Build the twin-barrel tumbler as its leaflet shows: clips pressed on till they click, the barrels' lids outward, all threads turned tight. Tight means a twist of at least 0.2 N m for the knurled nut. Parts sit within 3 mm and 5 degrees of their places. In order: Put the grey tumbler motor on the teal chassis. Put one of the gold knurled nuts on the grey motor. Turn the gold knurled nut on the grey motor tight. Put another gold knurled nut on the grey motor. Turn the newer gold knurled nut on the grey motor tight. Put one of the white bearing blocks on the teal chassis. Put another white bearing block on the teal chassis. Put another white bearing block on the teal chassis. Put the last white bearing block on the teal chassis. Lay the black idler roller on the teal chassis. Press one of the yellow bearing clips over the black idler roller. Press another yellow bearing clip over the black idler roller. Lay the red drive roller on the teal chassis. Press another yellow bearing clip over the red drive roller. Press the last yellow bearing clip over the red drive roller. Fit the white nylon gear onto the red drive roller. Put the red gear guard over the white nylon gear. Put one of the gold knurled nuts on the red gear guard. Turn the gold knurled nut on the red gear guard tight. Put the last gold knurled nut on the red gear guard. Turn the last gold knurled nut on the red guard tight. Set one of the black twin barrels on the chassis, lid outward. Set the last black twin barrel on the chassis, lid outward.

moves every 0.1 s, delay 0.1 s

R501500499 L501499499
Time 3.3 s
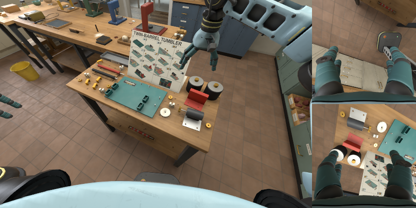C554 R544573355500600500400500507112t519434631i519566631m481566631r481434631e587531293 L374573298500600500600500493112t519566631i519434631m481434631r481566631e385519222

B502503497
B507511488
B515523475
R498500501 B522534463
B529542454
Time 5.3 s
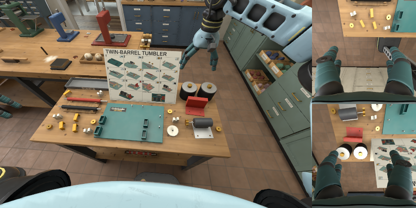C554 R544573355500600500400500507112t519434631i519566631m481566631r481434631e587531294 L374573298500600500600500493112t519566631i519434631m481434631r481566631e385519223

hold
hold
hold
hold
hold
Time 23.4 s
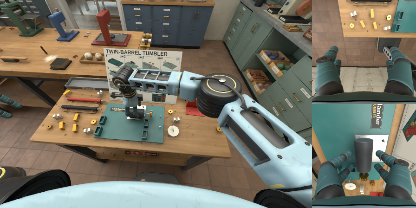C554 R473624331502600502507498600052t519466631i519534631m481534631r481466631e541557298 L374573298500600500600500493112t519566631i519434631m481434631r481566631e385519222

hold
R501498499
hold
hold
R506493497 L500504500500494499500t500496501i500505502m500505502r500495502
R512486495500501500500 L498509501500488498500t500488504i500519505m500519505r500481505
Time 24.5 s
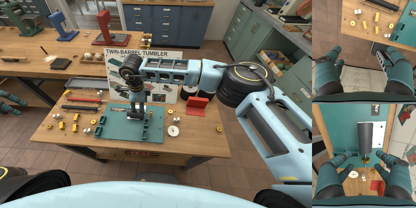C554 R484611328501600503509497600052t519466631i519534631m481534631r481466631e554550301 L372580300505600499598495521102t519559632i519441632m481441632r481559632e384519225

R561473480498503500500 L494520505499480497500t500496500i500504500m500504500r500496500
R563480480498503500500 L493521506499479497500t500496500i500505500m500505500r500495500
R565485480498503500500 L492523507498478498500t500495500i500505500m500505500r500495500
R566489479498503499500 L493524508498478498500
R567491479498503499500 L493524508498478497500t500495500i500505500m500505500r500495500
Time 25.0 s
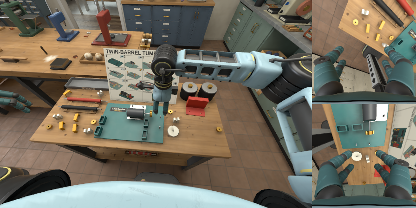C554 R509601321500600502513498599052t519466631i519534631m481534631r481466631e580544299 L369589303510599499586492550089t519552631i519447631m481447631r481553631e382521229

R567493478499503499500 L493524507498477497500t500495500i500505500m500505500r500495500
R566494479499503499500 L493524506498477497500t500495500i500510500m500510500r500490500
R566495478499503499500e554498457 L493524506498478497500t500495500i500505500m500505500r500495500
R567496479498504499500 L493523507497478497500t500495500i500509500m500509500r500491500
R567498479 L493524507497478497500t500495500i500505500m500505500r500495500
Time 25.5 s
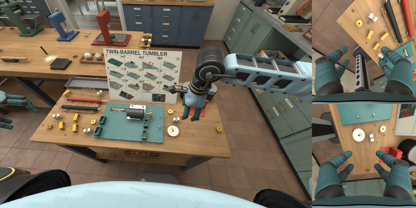C554 R537598312500600502518498598052t519466631i519534631m481534631r481466631e605544285 L366599307516599500565490576074t519545631i519455631m481455631r481545631e379525235

R567499479498504500500 L493524507496478498500t500495500i500505500m500505500r500495500
R567500479 L493524507497478498500t500495500i500505500m500505500r500495500
R567500478499504500500 L494523506496478498500t500495500i500505500m500505500r500495500
R567502478499503499500 L494522505497479497500t500495500i500505500m500505500r500495500
R566504478499504499500 L495522505497480497500t500495500i500505500m500505500r500495500
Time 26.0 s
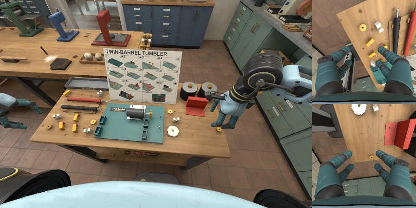C554 R564598304499600501522499597052t519466631i519534631m481534631r481466631e624547259 L363610310521598499537493593059t519538631i519463631m481463631r481537631e377531241

R563507480 L494523506497481497500t500495500i500505500m500505500r500495500
R558509481499503499500 L494526506496480497500t500495500i500505500m500505500r500495500
R547509485499503499500 L494528506496480497500t500495500i500505500m500505500r500495500
R535507488 L495529505495481498500t500495500i500505500m500505500r500495500
R521505493 L496527504497486499500t500495500i500505500m500505500r500495500
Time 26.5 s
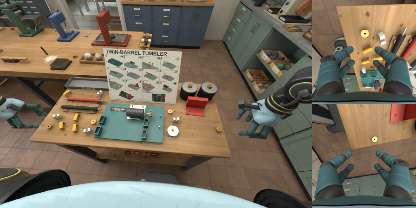C554 R588601297499600501527500596052t519466631i519534631m481534631r481466631e629550234 L360621313526597501508497600045t519530631i519469631m481469631r481531631e375539247

L497524502498491499500t500493499i500511498m500511498r500489498
L499515500t500483495i500526491m500526491r500474491
L500507499t500494499i500509498m500509498r500491498
Lt500504502i500494502m500494502r500506502
L501499499500500501500t500509503
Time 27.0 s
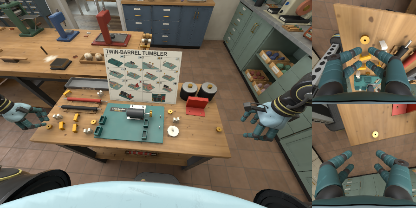C554 R591602296500600500527500596052t519466631i519534631m481534631r481466631e629551229 L359628314527596501497500600014t519517629i519487627m481487627r481513627e375546250

hold
hold
Li500498500m500498500r500502500
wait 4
R500500499 L501499498
hold
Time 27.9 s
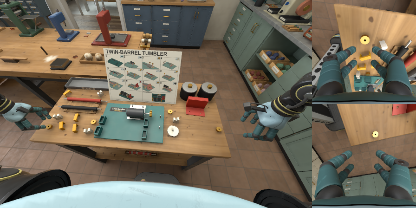C554 R591602296500600500527500596052t519466631i519534631m481534631r481466631e629551230 L359628314526596501497500600035t519525631i519475631m481475631r481525631e374546250

hold
hold
L501506500
L502514501
L503522501
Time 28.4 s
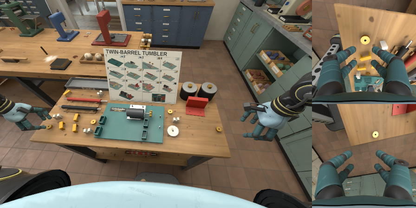C554 R591602296500600500527500596052t519466631i519534631m481534631r481466631e629551230 L359629314526596501497500600035t519525631i519475631m481475631r481526631e374545250

L502525500
L501525499
L501521499
L501514499
hold
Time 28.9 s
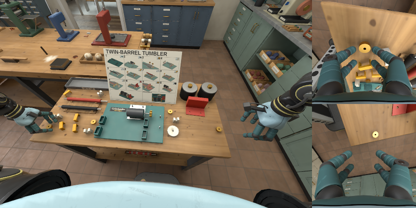C554 R591602296500600500527500596052t519466631i519534631m481534631r481466631e629551230 L360639314527596501497500600035t519525631i519474631m481475631r481526631e375552252

hold
hold
Lt500494500i500505500m500505500r500495500
hold
Lt500494500i500505500m500505500r500495500
Lt500494500i500505500m500505500r500495500
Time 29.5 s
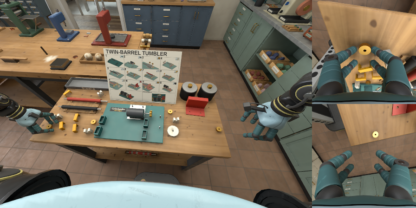C554 R591602296500600500527500596052t519466631i519534631m481534631r481466631e629551230 L360640314527596501497500600028t519521631i519477631m481477631r481523631e375553252

Lt500494500i500505500m500505500r500495500
Lt500499500i500501500m500505500r500495500
Lm500505500r500495500
Li500500499m500505500r500495500
Lt500500499m500505500r500495500
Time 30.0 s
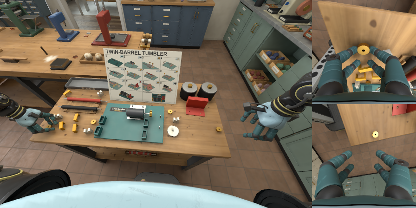C554 R591602296500600500527500596052t519466631i519534631m481534631r481466631e629551230 L360640314526596501497500600023t519518632i519479632m481484631r481516631e375553252

Lm500505500r500495500
Lm500505500r500495500
Lm500505500r500495500
Lm500505500r500495500
Lm500501500r500499500
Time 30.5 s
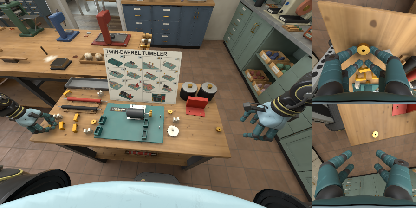C554 R591602296500600500527500596052t519466631i519534631m481534631r481466631e629551230 L360640314527596501497500600024t519519631i519479631m481491631r481509631e375553252

Lt500496499i500506499m500505498r500495498
Lt500493498i500511497m500509495r500491495
L501498499t500491497i500514496m500512494r500488494
L501492499
L500483499t500491497
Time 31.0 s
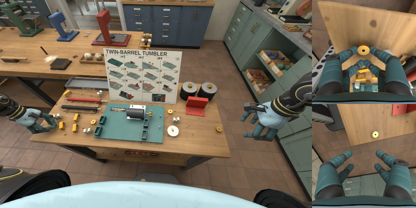C554 R591602296500600500527500596052t519466631i519534631m481534631r481466631e629551230 L360640314527596501497500600021t519517631i519481631m481494630r481506630e375553252

L500472499
L501464499
L501464499
L501471499
L501482499
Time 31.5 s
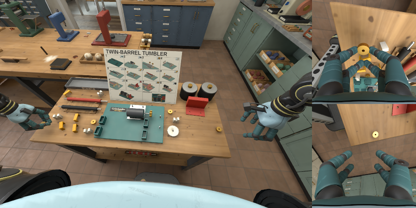C554 R591602296500600500527500596052t519466631i519534631m481534631r481466631e629551230 L360630315526597501497500600020t519517631i519480631m481494630r481506630e374546250

hold
hold
hold
hold
B496500500
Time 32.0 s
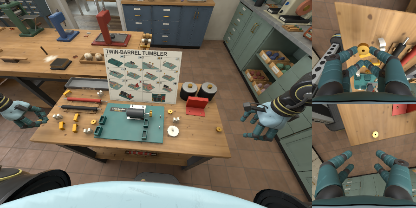C554 R591602296500600500527500596052t519466631i519534631m481534631r481466631e629551230 L360625315526596501497500600020t519517631i519480631m481494630r481506630e375544249

B484501500
B467502500
B454503500
B449503499
B453502499
